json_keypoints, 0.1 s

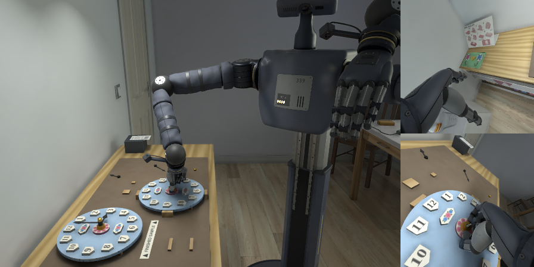R 360 -365 47, 5 -5 -100, -74 -67 -1, 15, tips 17 26 107, 17 68 108, 7 44 74, -10 40 66, -21 39 59. L 476 269 456, 0 0 -100, -100 0 0, 96, tips 15 12 123, 21 -106 124, 4 -106 125, -12 -107 122, -28 -104 102. Base. Camera 1042 403 607, -71 -64 -30, -66 75 -2
{"right": {"points": [353.9, -358.7, 167.0, 373.3, -353.0, 47.4, 347.5, -376.5, 47.2], "thumb": [16.9, 25.9, 106.5], "index": [17.0, 68.0, 108.2], "middle": [6.6, 43.5, 74.3], "ring": [-9.8, 40.1, 65.9], "little": [-21.3, 38.6, 59.3]}, "left": {"points": [475.9, 268.7, 575.6, 417.8, 268.6, 455.6, 533.8, 268.6, 455.6], "thumb": [15.1, 12.0, 123.1], "index": [21.1, -105.7, 124.2], "middle": [4.0, -106.2, 125.3], "ring": [-12.5, -106.9, 121.5], "little": [-28.1, -104.4, 102.2]}, "base": [0.0, 0.0, 0.000]}

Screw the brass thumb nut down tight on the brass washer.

{"right": {"points": [351.4, -361.6, 167.1, 366.6, -354.1, 47.5, 352.2, -377.5, 47.4], "thumb": [17.9, 30.3, 106.5], "index": [18.1, 62.1, 108.2], "middle": [6.6, 43.6, 73.6], "ring": [-9.9, 40.2, 65.8], "little": [-21.1, 38.6, 59.3]}, "left": {"points": [475.5, 268.1, 575.8, 417.5, 268.1, 455.8, 533.5, 268.1, 455.8]}}
